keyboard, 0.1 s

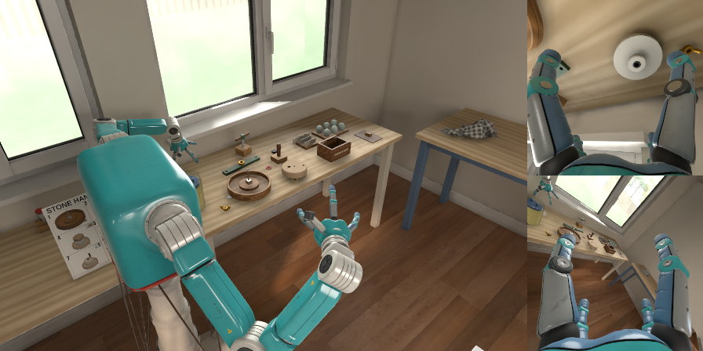R 144 601 724, 5 11 99, 100 7 -6, 126, tips 0 -73 123, 72 0 123, 0 72 123, -72 0 123. L -438 924 1608, 7 94 32, -55 31 -77, 126, tips 0 84 116, 86 0 114, 0 -92 112, -86 0 114. Base. Camera 1103, -2 55 84, 100 4 0

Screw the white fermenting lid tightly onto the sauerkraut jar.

L> a11 f21 w3 k5 q6 thumb 0 10 -5 index 11 0 -4 middle 0 -4 -4 ring -11 0 -4
